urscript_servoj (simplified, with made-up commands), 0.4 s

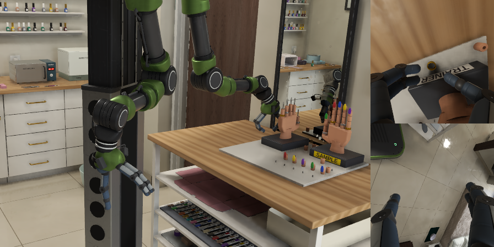R joints 86 -36 125 -10 -90 -86, 142 -371 103, 50 0 -87, 87 0 50, 126, tips 0 -75 146, 12 74 147, -12 74 147. L joints 66 9 78 26 -54 138, 316 657 51, 1 0 -100, 84 55 1, 41, tips 0 29 130, 12 -28 131, -12 -29 131. Torso joints 776. Base. Camera 708 -1375 637, -36 89 -27, 92 38 4
right: servoj([1.5047, -0.6287, 2.1866, -0.1722, -1.5694, -1.5028])
right: rq_move(0)
right: set_thumb([0.000, -0.075, 0.146])
right: set_index([0.012, 0.074, 0.147])
right: set_middle([-0.012, 0.074, 0.147])
left: servoj([1.1566, 0.1495, 1.3605, 0.4577, -0.9434, 2.4023])
left: rq_move(172)
left: set_thumb([0.000, 0.029, 0.130])
left: set_index([0.012, -0.028, 0.131])
left: set_middle([-0.012, -0.029, 0.131])
set_torso([0.776])
set_base([0.000, 0.000, 0.0000])

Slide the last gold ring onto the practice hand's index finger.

left: servoj([1.1236, 0.1099, 1.3817, 0.3029, -0.8025, 2.6950])
left: set_thumb([0.000, 0.029, 0.129])
set_base([0.000, 0.000, -0.0002])
